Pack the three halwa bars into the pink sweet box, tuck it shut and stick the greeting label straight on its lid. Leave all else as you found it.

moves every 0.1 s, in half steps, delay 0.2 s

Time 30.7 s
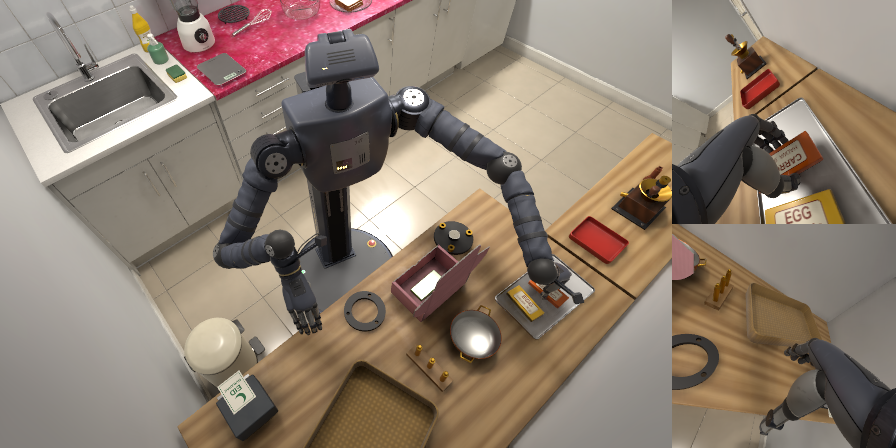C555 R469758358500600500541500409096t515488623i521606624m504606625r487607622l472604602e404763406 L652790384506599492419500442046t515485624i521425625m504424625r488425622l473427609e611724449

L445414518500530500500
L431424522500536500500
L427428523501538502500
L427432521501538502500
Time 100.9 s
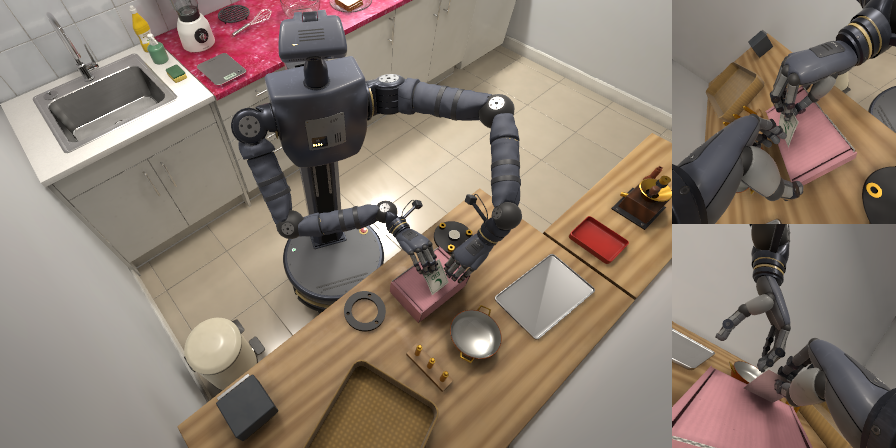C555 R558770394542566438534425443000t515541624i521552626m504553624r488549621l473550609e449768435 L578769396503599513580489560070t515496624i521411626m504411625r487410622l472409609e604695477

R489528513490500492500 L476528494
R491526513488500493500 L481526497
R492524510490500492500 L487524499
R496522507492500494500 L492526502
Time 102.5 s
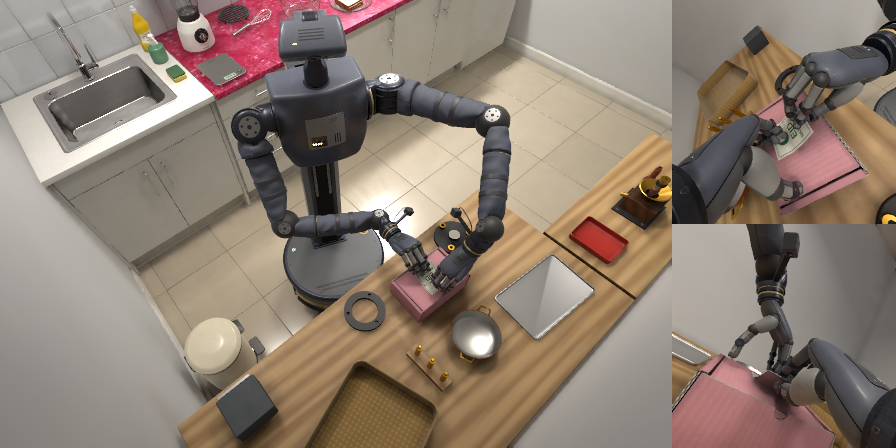C555 R555779399548553430526415453000t515540624i521552626m504554624r488549621l473550609e445771438 L571781394503599512580490560069t515496624i521411626m504412625r487410622l472409609e601700472

Rt500491500i500512500m500508500r500512500l500512500
Rt500491500i500511500m500506501
Rt500491500i500505499r500508500l500506500 Lm500496501
Rt500494500l500504500 Lm500495501
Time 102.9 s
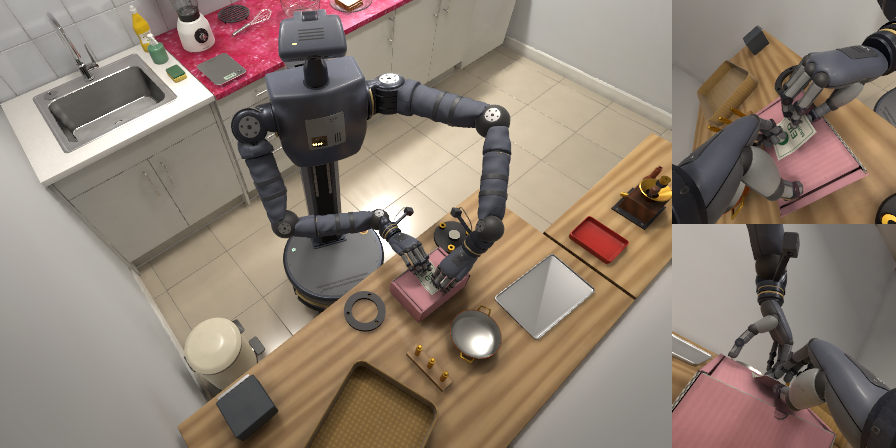C555 R555779399548553430526415453013t515533624i521561626m504560624r488558621l473559609e445771438 L571781395503599512580490560069t515496624i521411626m504412625r487410622l472409609e601700472

Rm500501500
R500498500505500505500
R501496498518500514500t500498500
R503496495528500520500t500499500e506486482 Lm499494501
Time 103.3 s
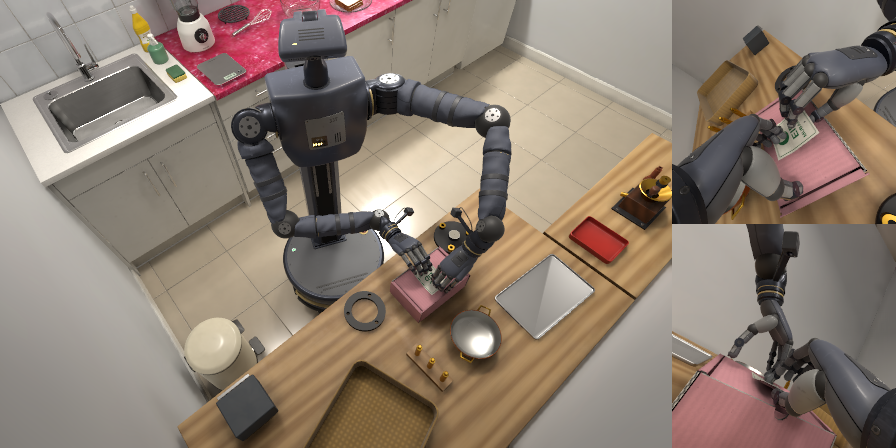C555 R555779399548553430526416453020t515528624i521563625m504563625r488564621l473565609e445771438 L571781394503599512580490560069t515496624i521411626m504412625r487410622l472409609e601700472

R503496497531498523500e510472468
R499498502526498520500t500500501e508472469 Lm499494502
R492498510518500514500t500501500
R485498521
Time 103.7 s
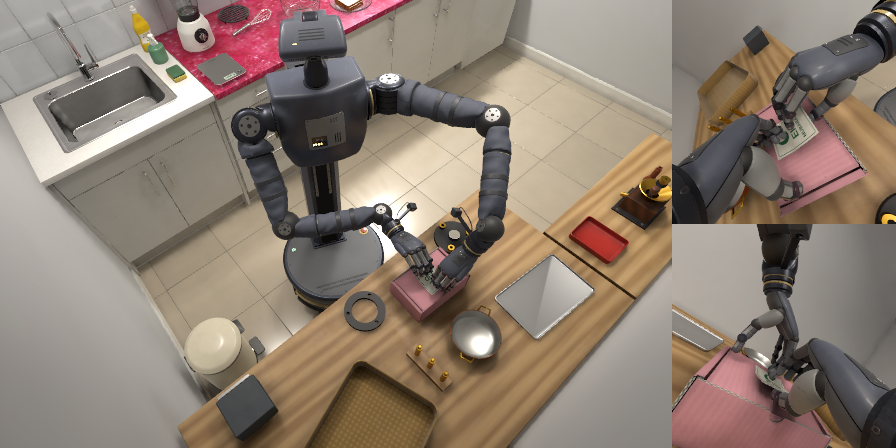C555 R555779398539572442537430439021t515527624i521563625m504563625r488564621l473565609e446768434 L571781395503599512580490560070t515496624i521411626m504411625r487410622l472409609e601700472

R480498526t500503500 Lm499493501
R463490524503498503500 L497508503
R437476519508496506500e444502484 L492508510
R414464502513494509500e425490468 L486508518
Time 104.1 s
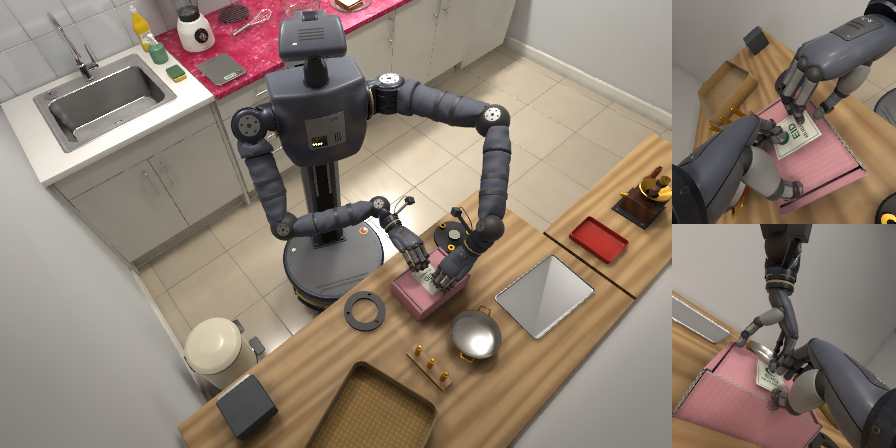C555 R552779403536576446540435435019t515529624i521563625m504563625r488564621l473565609e445767433 L571781395503599512580490560070t515496624i521411626m504411626r487410622l472409609e601700472

R405462477516492512500 L478508528
R408462456519492516500 L476508533m502496500
R418462439519494516500 L476510535
R429462427521496515500 L477510537m502499500
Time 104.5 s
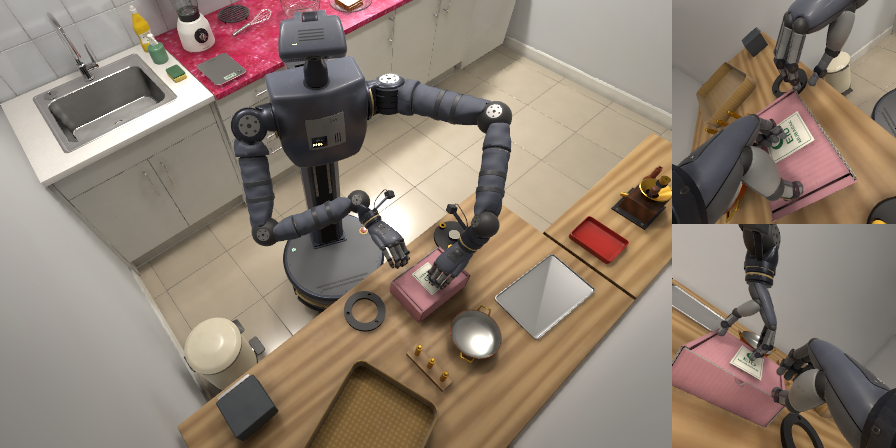C555 R534772402532584456548445432018t515530624i521563625m504563625r488564621l473565609e431766428 L568781398503599512579490560072t515496624i521411626m502407626r487410622l472409609e603698474

R442460418521498515500 L475510538m502501501e511502520
R450464420519500516500 L482502534e511506520
R462470433516500512500 L491490523m502502501
R474482455512500507500 L509488518m501502500
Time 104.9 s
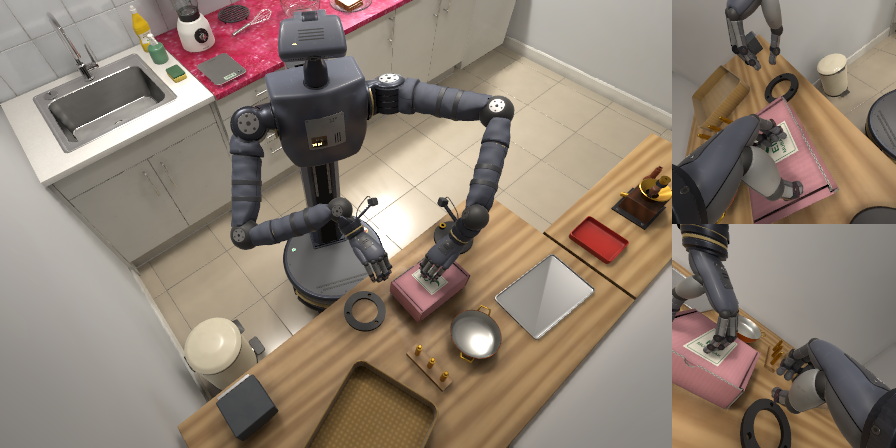C555 R518763385522593470556463426018t515530624i521563625m504563625r488564621l473565609e416753417 L562781406503599512579490560072t515496624i521411626m504407626r487410622l472409609e606697480

R489490480 L530494519m500503500
L532508519m499502499
L514514507
L489512490m499501500
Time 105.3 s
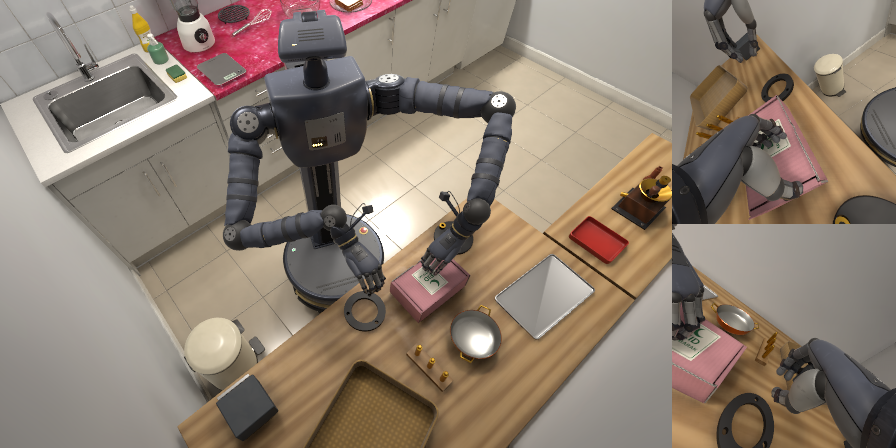C555 R514761379519595476557469424018t515530624i521563625m504563625r488564621l473565609e414749414 L566780409504599513580489560071t515496624i521411626m505409626r487410622l472409609e607697483

L469506475
L457504468
L452504467m500496501
L483498473m500495501
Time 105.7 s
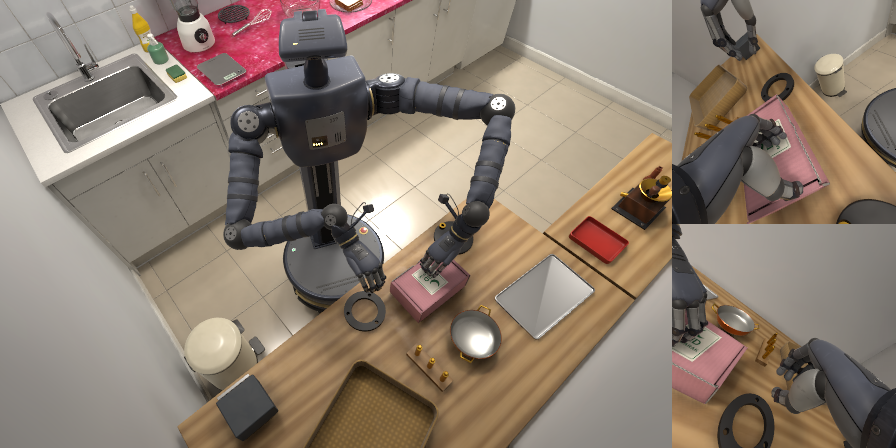C555 R515761380519595475557469424018t515530624i521563625m504563625r488564621l473565609e415749414 L563781407503599513580490560068t515496624i521411626m504414625r487410622l472409609e606698481

L535486485m500494501
L566484499m500495500
L564494514m500499500
L539508517m500501500
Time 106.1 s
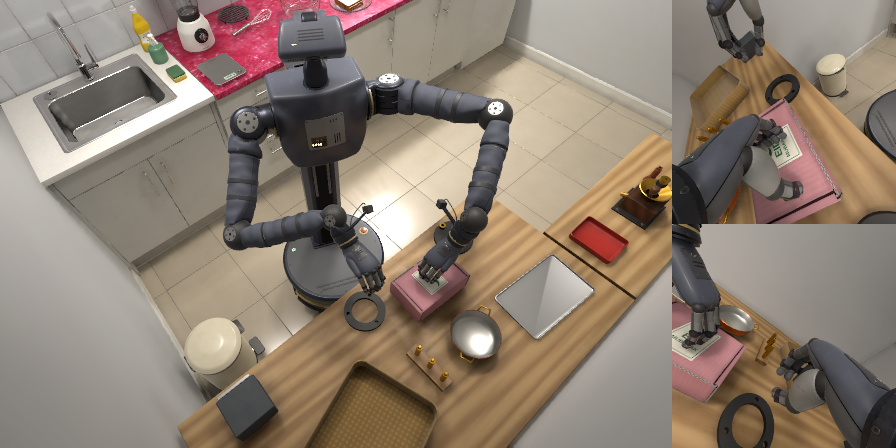C555 R514761379519595475557469424018t515530624i521563625m504563625r488564621l473565609e415749415 L564780402504599513580489560071t515496624i521411626m504409626r487410622l472409609e604698477

L512514505m500502500
L487512489
L469506475
L459504469
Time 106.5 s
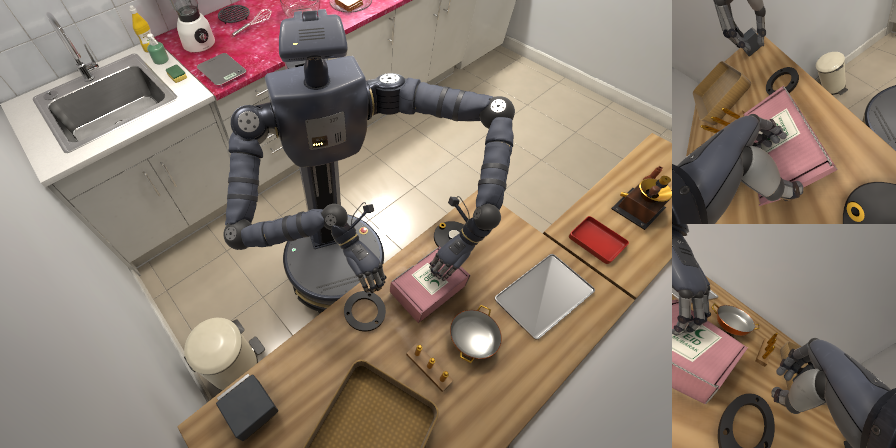C555 R515761380519595475557469424018t515530624i521563625m504563625r488564621l473565609e415749415 L570781404503599513580490560069t515496624i521411626m504413625r487410622l472409609e606700480

L454504466
L480498472m500496500
L533486483m499495501
L565484497m499496500
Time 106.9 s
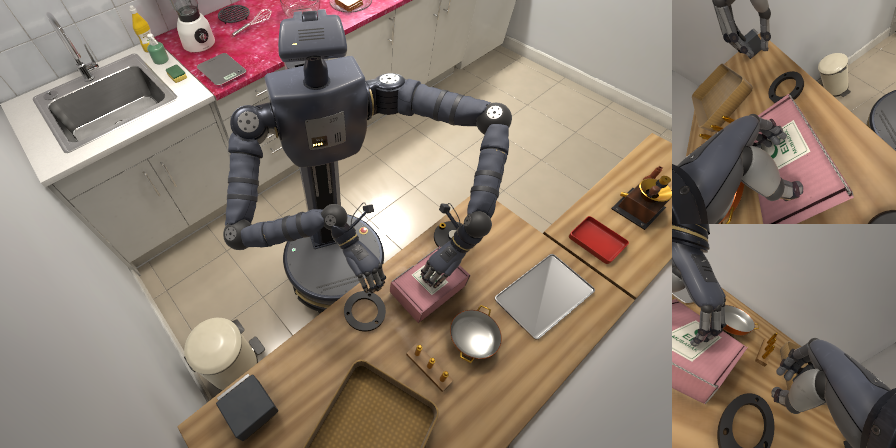C555 R515761380519595475557469424018t515530624i521563625m504563625r488564621l473565609e415749415 L563781398503599513580490559069t515496624i521411626m504414625r487410622l472409609e603700474

L565494512m500499500
L541508516m500501500
L514514507
L487512491
